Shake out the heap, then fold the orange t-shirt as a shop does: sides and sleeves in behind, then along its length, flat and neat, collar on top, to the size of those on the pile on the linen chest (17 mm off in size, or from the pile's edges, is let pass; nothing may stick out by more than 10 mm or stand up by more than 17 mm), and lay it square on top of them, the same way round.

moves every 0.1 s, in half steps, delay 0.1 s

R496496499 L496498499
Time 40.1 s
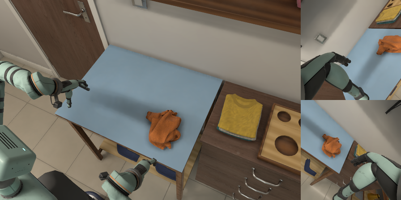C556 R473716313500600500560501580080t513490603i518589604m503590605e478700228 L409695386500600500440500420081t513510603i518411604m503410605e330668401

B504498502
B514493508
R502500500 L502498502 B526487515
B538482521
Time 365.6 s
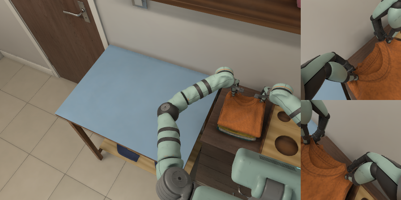C556 R609758410484599496533509594000t512537603i518544605m501543605e640721322 L579758422511597478448486416000t513466606i518453606m505454606e497721376

R504500503 L505500505
R506502503 L505500505
R504502503 L504500503
R502500500 L502500502
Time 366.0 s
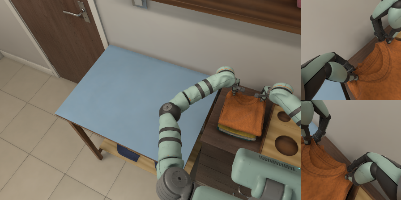C556 R610759411485599497533508594000t512537603i518544605m501543605e639722322 L580759423511597478449486415000t513466606i518453606m505454606e499722376

R502498498
hold
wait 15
L501498496
R501500496 L501500496
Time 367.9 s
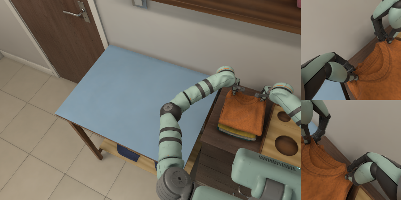C556 R610759412485599497533508594000t512537603i518544605m501543605e639722322 L580759424511597478449487415000t513466606i518453606m505454606e499722376

R499502496 L501502496
R499504496500500502500 L499506496500502500500
R499504496498500502500 L499506496
R497504494 L497504496498500500500
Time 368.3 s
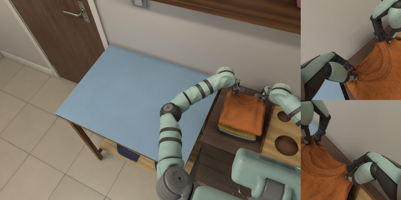C556 R610761412484599497533508594000t512537603i518544605m501543605e639722322 L580761424510597478448486416000t513466606i518453606m505454606e499723376

R495502493 L497502494
R495498491 L495500493
R495498489 L495498491
R495498489 L493496489
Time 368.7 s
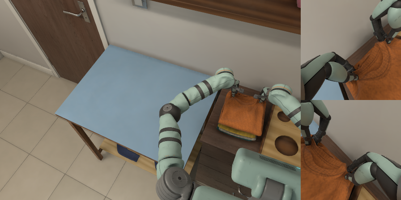C556 R609761411484599496533509594000t511537603i518544605m501543605e639723322 L580762423511597477448486416000t513466606i518453606m505454606e498723376

R493498489 L491496489
R492498487 L491496489
R490496487 L492498487
R491496489 L492498487
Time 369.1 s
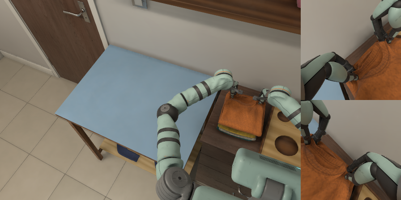C556 R608762409484599496533509594000t511537603i518544605m501543605e640723321 L578762421511597477448486416000t513466606i518453606m505454606e496723376

R493496489 L493496491
L495496493
hold
hold
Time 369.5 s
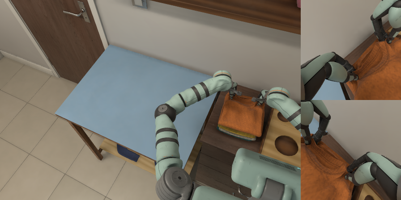C556 R606761407484599496533509594000t511537603i518544605m501543605e641723321 L577762420511597477448486416000t513466606i518453606m505454606e493723376

hold
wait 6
R500496500t506529483i497480489m503490494 L502494500502498502500t504463479i498524487m499513493
R502494502t503512494i499494496m502501498 L502492502503496504500t502481491i499510495m499501497
R504492503500500502500t501486501i499515501m501516501 L502492502503496506500t500510499i500488499m499485499
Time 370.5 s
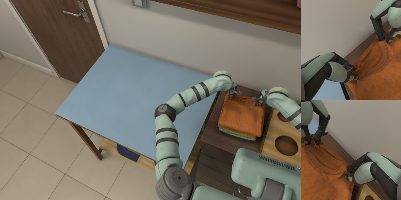C556 R606761408484599496533509594000t512537603i518544605m501543605e640723321 L577762420510597478449486415000t513466606i518453606m504454606e494723376

R504490503t501473502i500525501m501521501 L501490504503494506500t500525499i500480499m500479499
R504492503498500500500t502469501i499526500m502519500 L501490504505494505500t500529499i500476499m500482500
R504492503t500480500i499515499m502514499 L502490502503496504500t500520499i500485499m500488500
R504494503498500502500t500492500i499504500m501507500 L502492502499498504500t500507499i500495500
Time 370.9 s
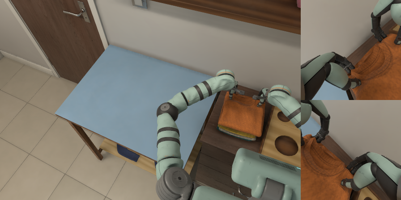C556 R607760409483598495533510594035t513516605i518566606m502563605e639722322 L577760421507598481453486413036t513484605i518435605m503435605e496721376

R504496503494502503500t500499500 L501496504497498504500
R504496503494500503500i500499500 L501498504496500503500
R502496502494500501500 L502496502494500503500
R502496500494500501500 L500496502496500503500
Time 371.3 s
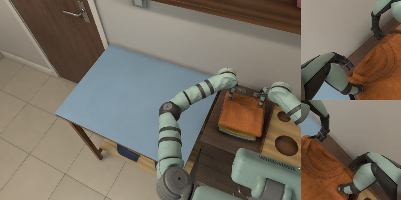C556 R608760410482598491533514593048t513509604i517570606m503570605e637721323 L577760423504598479454483413049t513491604i518430605m503430605e499720376

R504498501494500503500 L499498504496500503500
R504500501492500503500 L502500502494500503500
R502502500490500503500 L502502500492500503500
R502502498489500505500 L500502502491500505500
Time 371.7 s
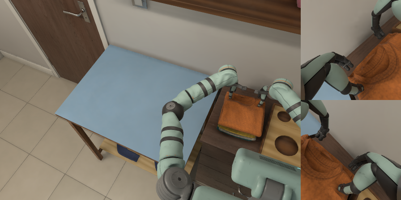C556 R608760411480597485533522592048t513509604i517570605m503570605e632720325 L577760424501596473455477414049t513491604i518430605m503430605e503720376

R500504498489500505500 L502504502491500505500
R500502498490500503500 L502504500491500505500
R503502496490500503500 L500502498491500505500
R501504494492500503500 L498502498493500505500
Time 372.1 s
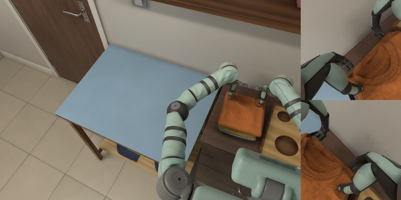C556 R609761412477595477532529590048t513509604i517570605m503570605e627718327 L578762425498594467455470416049t513491604i518430605m503430605e507719376

R499504494496500501500 L500504498
R499506494496500501500 L501506496498500502500
R499506494496500501500 L501508494496500501500
R501502494
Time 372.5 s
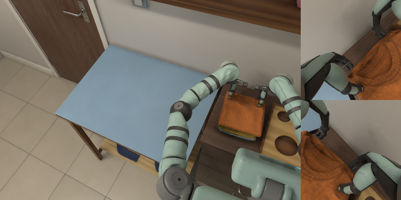C556 R609763412475593472531535588048t513509604i517570605m503570605e619717329 L578763425496593463456465417049t513491604i518429605m503430605e511720375

hold
Li500502500
hold
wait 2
Li501502500
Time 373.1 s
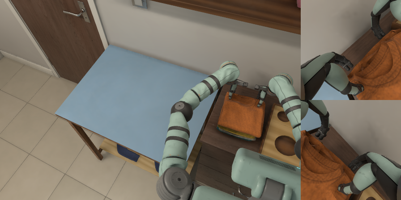C556 R609764412475592471531536588048t513509604i517570605m503570605e619716329 L578764425496593462456464417049t513492604i518430605m503430605e511720375

hold
Li501503500
hold
R501492492506500497500 L499496496506500499500
R499492490513500496500 L499494494511500495500i500502500
R498492488515500496500 L499492494513500492500
R500492488517500494500 L499492494515500492500
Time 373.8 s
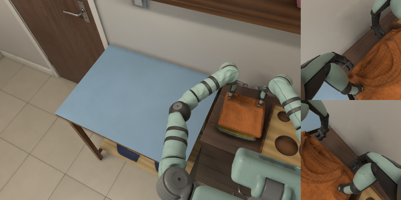C556 R609763412477595477532530590048t513509604i517570605m503570605e628720326 L578764425498594467456470416048t513492604i518432605m503430605e506721376

R499492490517500494500 L497492494515500492500i500499500
R499494492515500496500 L497494494513500492500
R499494494e513500494 L499494496509500495500
R501496496502500500500
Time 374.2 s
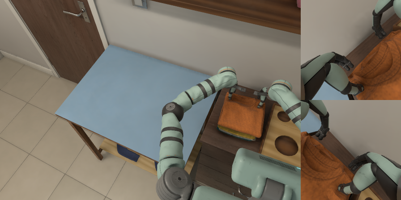C556 R608763411481597488533518593048t513509604i517570605m503570605e635722324 L577763424504597478454482413048t513491604i518431605m503430605e500722376

hold
R499498496
hold
hold
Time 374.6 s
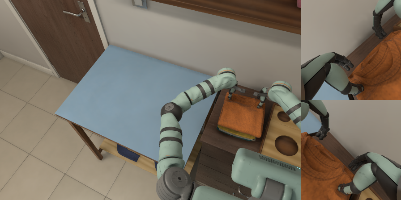C556 R608763411481597488533518593048t513509604i517570605m503570605e635721324 L577763424504598478454482413048t513491604i518431605m503430605e500722376

R499498496t500501500i500499500m500499500 L499500496502500498500t500498500i500501500m500501500
R499500496t500505500i500495500m500495500 L497502494t500494500i500505500m500505500
R497500494m500495500 L497500492
R497500492498500500500t500505500i500495500m500495500 L497498494498498500500t499495500i500505500m500505500
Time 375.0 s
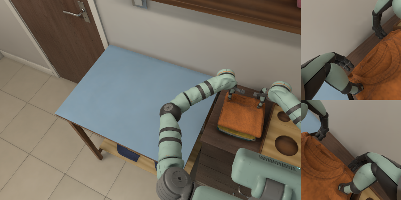C556 R608763410481597488533518593042t513512604i517566605m503566605e636722323 L577764424505598479454484413042t513488604i518434605m503433605e499722376

R499498492496500501500t500504500i500495500m500495500 L497498494498498502500t499496500i499500500m500505500
R499498492496498501500t500504500i500495500m500495500 L497498494496500501500t499496500m500505500
R499498492496498501500t500504500i500495500m500495500 L499500492496502503500t500496500m500505500
R499498492494500501500t500504500i500495500m500499500 L499500492496500503500m500505500
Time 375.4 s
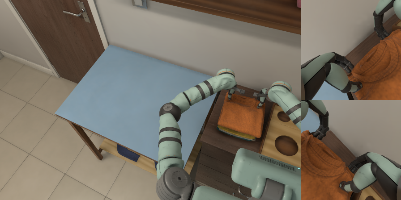C556 R608763409480597485532521592033t513516604i517561605m503562606e635722324 L577763423504597477455481413036t513485604i517433605m503439605e499722376

R497498492494502503500t500504500i500496500 L497500492494500503500t500496500i501500500m500505500
R497498492492500503500t500504500i500495500 L497500492494500503500
R499500492490500503500t500504500i500495500 L497500492493500505500t500496500m500505500
R499500494489500505500t500504500i500495500 L499500492491502505500m500505500
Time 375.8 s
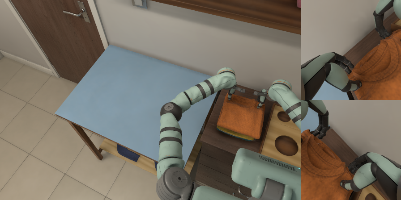C556 R607763408478595479532528591027t513519605i517555605m503562605e633721325 L576763422501596472456476414032t513482604i518433605m503442605e500721376

R499498494487500506500t499505500i500495500 L499500494487502506500t499496500m500505500
R499498492485500506500t499505500i500495500 L497500492487500508500m501505500
R497498492490500503500t500505500i500494500 L497500492487500506500t499496500m501505500
R497496492t500505500i500494500 L499498492489500505500t500496500m500505500
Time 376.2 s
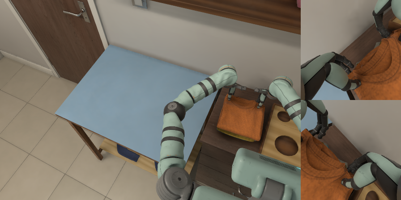C556 R607763407475592470531537588020t513523605i517551606m503562605e629719326 L575764421497593465456467416028t513480604i518433605m503446605e503720376

R499496492t500505500i500494500 L499498494494500503500t500496500m500505500
R499496492t500506500i500493500 Lt500495500m500506500
Rt500507500i500493499 L501498494m500506500
Rt500508499i500492497 Lt500495500m500506499
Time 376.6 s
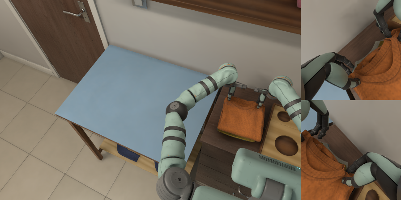C556 R607763407475592470531537587014t513526606i518545606m503562606e628719326 L575764420495592461457463418022t513476605i518433605m503451606e506720376

Rt500505499i500496499m500499500 Lt500495500m500507499
Rt502519493i499487495m500493498 Lt500494499m500507499
Rt504531485i497478489m500489496 Lt500493499m500506500
Rt505539478i495472484m501486495 Lt500493499m500506499
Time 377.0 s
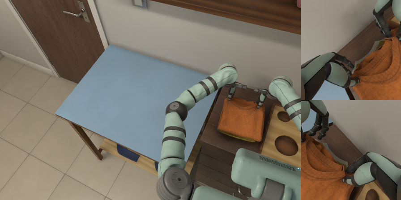C556 R607763406475592470531537587010t513529605i520543606m503559605e628719326 L575764420495592461457462418016t512474605i518433605m503457606e505720376

hold
Rm500494498 Lt501492498i499505500m501504498
Lt502478491i499515497m502508495
Rt506538478 Lt504467482i499523494m502513492
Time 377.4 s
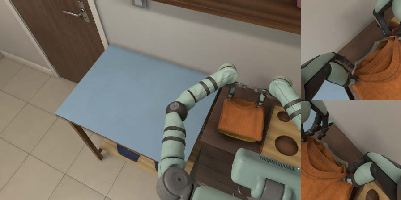C556 R606763407475592470531537587004t512530605i519543606m503551602e628719326 L575764420495592461457463418008t514469604i517436605m504460606e506720376

Ri495472483m500495498 Lt504467480i500524493m501514491
Lt502472482i500516495
Lt501478486m501510494
Lt501479487i499514495
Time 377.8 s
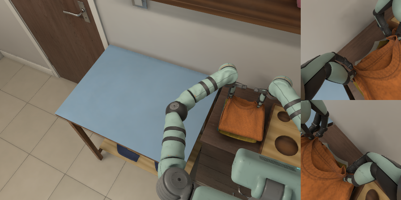C556 R606763406475592470531537587004t512531605i519544606m503552603e628719326 L575763420495592461457463418000t517456599i518445603m504467602e506720376

Li499515495
Lt501479487
Li500517494
hold
hold
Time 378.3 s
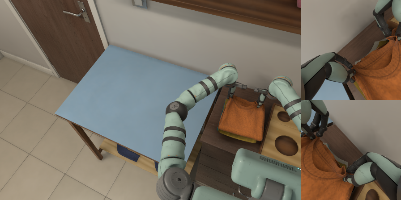C556 R607763407475592470531537587004t512531605i519544606m503552603e628719326 L575763420495592461457463418000t517453599i517444604m504469601e506720376

hold
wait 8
R501492496502500500500 L500494498
R501486496 L500486498502500500500
R501484496504500499500 L501480496504500499500
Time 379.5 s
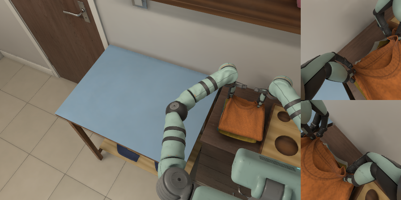C556 R607762407475592471531537588004t512531605i519544606m503552603e629719326 L575763420495592461457463418000t517453599i517444604m504470601e506720376

R501480494506500499500 L501478496506500499500t499486491i500514495m500502499
R501480494506498499500 L501478496506500497500t498493497i500509498m500499501
R499480494508498497500 L499480494506500497500t497498499i500506499m500497502e492490501
R499482494508500497500 L499482494506500497500
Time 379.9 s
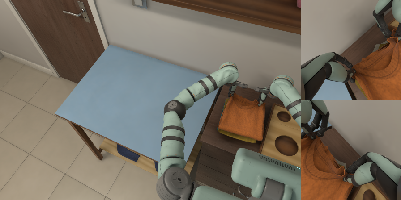C556 R607759407476594474531532589004t512531605i519544606m503552603e631718325 L576759420497594465456467416000t517453599i517443605m504470601e504718376

R499484492508500499500 L499482496509500495500t497497499
R499486494506500499500 L499486496507500495500
R499488494506500499500 L499490496504500497500
L499494496t496497498
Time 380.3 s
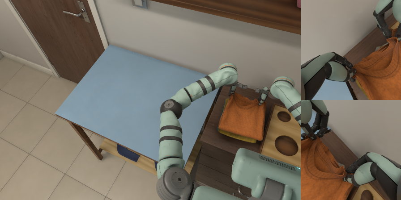C556 R606756406478596480532526591004t512531605i519544606m503552603e636718324 L575756420500595470455473415000t519453600i517443605m504467603e500717377

hold
hold
hold
L501496496
R501492496 L501490496502500500500
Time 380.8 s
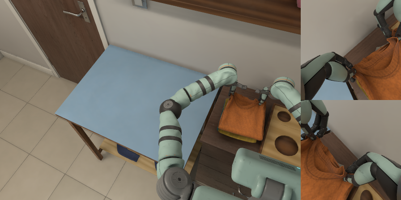C556 R606756406478596481532526591004t512531605i519544606m503552603e636718324 L575756420500595470455474415000t519453600i517443605m504467602e499717377

R501482494504500499500 L501480494504498499500
R499470490506502499500 L499468490505498495500
R500460486508502499500 L498460486505500493500
R498452484510502499500 L498452484507500493500
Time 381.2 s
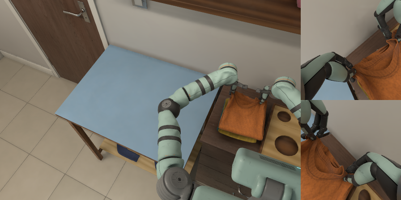C556 R606751405478596485533522592004t512531605i519544606m503552603e639716322 L575751418504596474455478413000t519453600i517443605m504467602e496714377

R497448479512502500500 L496446481509500493500
R495446475512502500500 L493446477509500493500
R492446473512502498500 L490446472511500493500
R488446468511500495500 L488446468511500493500
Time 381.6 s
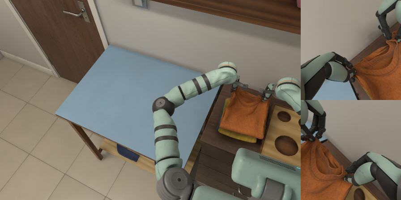C556 R605740401480598495535512593003t512532605i519544606m503552603e645712319 L574739414509598481454487412000t519453600i517443605m504467602e490710376

R485448464511500495500e518472486 L485448464511500493500
R483450461513500496500m501494498 L483450461511500493500t497494497i500509497m500502499
R483452461511498495500 L483452461511500495500t497490494i500511496m500503498
R485454460511498495500 L485456462509500495500t498487492i500513495m500503497
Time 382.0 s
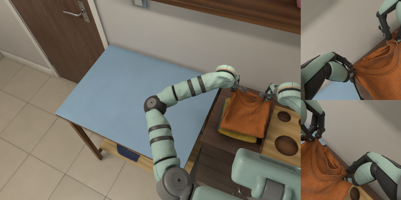C556 R602729393483599504535502594003t511532604i519544606m504552603e650706316 L571729407514599490454498411000t518453599i517444604m504469602e483704374

R485456460510500497500 L483458459509500495500t497494497i500508498m500500499
R484458457508500497500t507536479 L484456457509500495500t497496498i500507498m500499501
R482456457509500495500 L484456457509500495500
R483454459508500497500 L483454459509500495500t497497498i500506498m500499501
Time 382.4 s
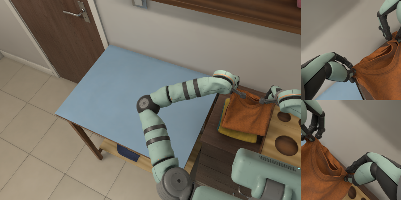C556 R599721386486598511535495593003t510533604i519544606m504553604e652701313 L568721399517598497454505411000t518453599i517444604m504469601e478701373

R487452464508500497500 L485452464509500495500t497497499
R488454470506500497500 L488452470506500497500
R489456476504500499500 L491456477504500499500
R492462481504498499500 L494462481502500498500
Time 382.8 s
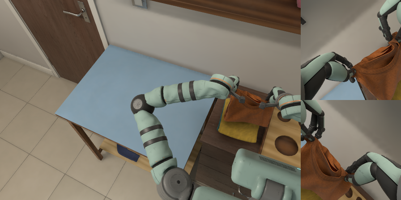C556 R595710379489598517535488593002t510533604i519543606m504553604e653692311 L564710392521598503455512412000t518452600i517443604m504468602e473694370

R494468483 L496468485502500498500
R498478488502500500500 L497478490
L499488494
R500496498
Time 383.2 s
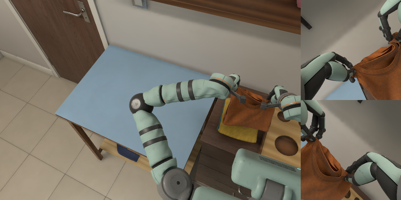C556 R595706376489598519535486593002t510533604i519543606m504553604e653689310 L564706390521598504455514412000t518452600i517443604m504468602e473692369

hold
hold
hold
hold
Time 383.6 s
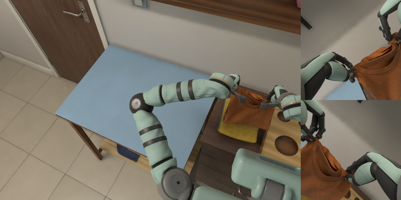C556 R594706377489598519535486593002t510533604i519543606m504553604e653689310 L564706390521598504455513412000t518452600i517443604m504468602e473691369

hold
hold
hold
hold
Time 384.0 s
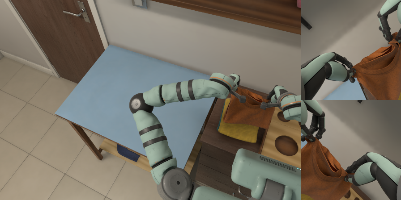C556 R594706377489598519535486593002t510533604i519543606m504553604e653689310 L564706390521598504455513412000t518452600i517443604m504468602e473691369

hold
hold
hold
hold
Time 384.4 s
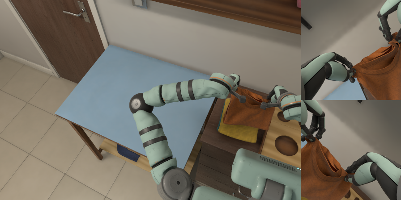C556 R594706377489598519535486593002t510533604i519543606m504553604e653689310 L564706390521598504455513412000t518452600i517443604m504468602e473691369

hold
hold
hold
hold
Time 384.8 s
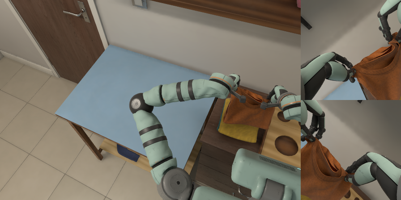C556 R595706377489598519535486593002t510533604i519543606m504553604e653689310 L564706390521598504455513412000t518452600i517443604m504468602e473691369

hold
B497502500
B488509499
B475518498
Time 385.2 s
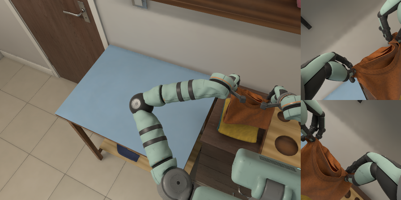C556 R594707376488598519535487593002t510533604i519543606m504553604e650689308 L563707390521598504455513412000t518452600i517443604m504468602e471691367

L487492490 B465526497
B458531497
B456532497
B459530497
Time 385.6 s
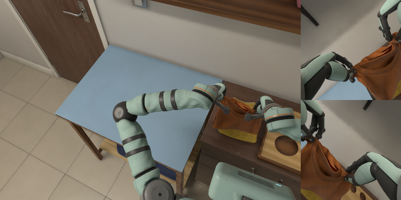C556 R577706365489598519536486592002t510533604i519543606m504553604e637689299 L546705379522598504454514412000t518452600i517443604m504468602e457691360

B466525497
B476517498
B489508499
B497506499
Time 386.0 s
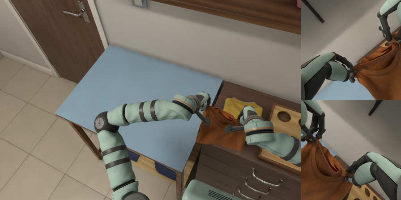C556 R563706357489598519536486592002t510533604i519543606m504553604e622690289 L532706371522598504453514413000t518452600i517443604m504468602e443692352

B499513499
B497524498
B494535497
B491544496
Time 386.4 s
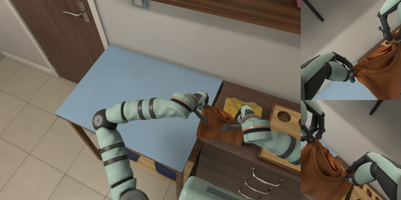C556 R557707359488597519537486592002t509533604i519543606m504553604e611689291 L526706374521598503453513413000t518452600i517443604m504468602e433691354

B490552495
B490558495
B489561494
B489563494
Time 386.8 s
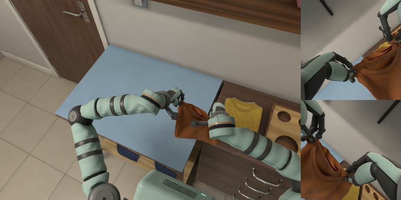C556 R536706364489598519538486591002t509533604i519543606m504553604e594689294 L505706378522598503452514414000t518452600i517443604m504468602e417691359

B489564494
B489562495
B489557495
B491552495
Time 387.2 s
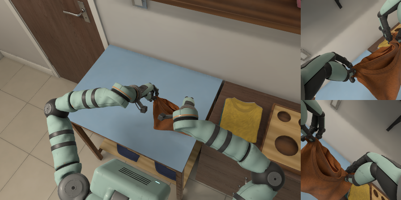C556 R510706371490598519540486591002t509533604i519543606m504553604e568689300 L480706386522598503450514414000t518452600i517443604m504468602e392691368

B492544496
B494535497
B495525498
B497515499
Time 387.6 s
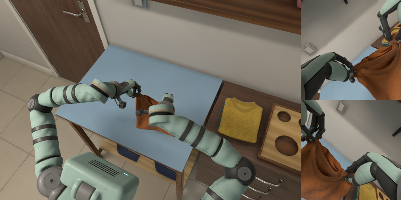C556 R493706376490598519541486590002t509533604i519543606m504553604e547690304 L463706391522598502449513415000t518452600i517443604m504468602e372691376

hold
hold
hold
hold
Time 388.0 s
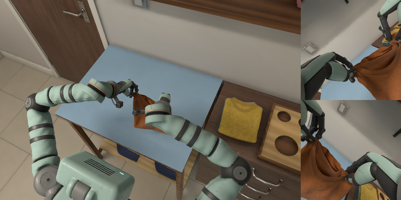C556 R493706375490598520541486590002t509533604i519543606m504553604e546689305 L463706391521598503449513415000t518452600i517443604m504468602e371691376

hold
hold
hold
hold
